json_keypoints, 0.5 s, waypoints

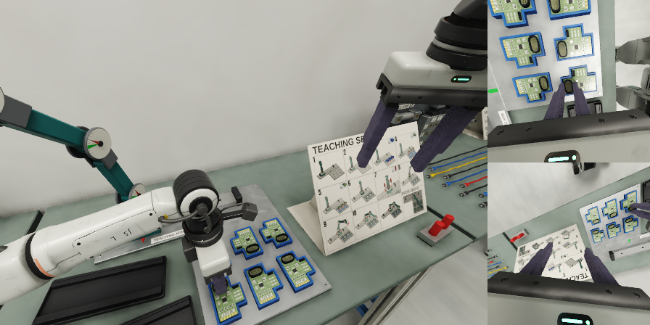R 382 -343 330, 19 -8 -98, 40 92 0, 78. L 404 -32 45, -4 -7 -100, -99 -12 5, 20. Base. Head -15 34. Camera 156 -23 526, 81 -21 -55, -26 -97 0
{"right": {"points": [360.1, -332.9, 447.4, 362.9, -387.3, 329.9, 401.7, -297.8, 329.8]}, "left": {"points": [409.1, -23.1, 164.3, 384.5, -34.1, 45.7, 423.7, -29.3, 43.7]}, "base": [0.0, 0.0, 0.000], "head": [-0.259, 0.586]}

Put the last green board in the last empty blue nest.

{"right": {"points": [360.1, -333.0, 447.4, 362.9, -387.4, 329.9, 401.7, -297.9, 329.8]}, "left": {"points": [409.1, -23.0, 161.3, 395.7, -31.0, 41.9, 415.6, -28.6, 41.2]}}
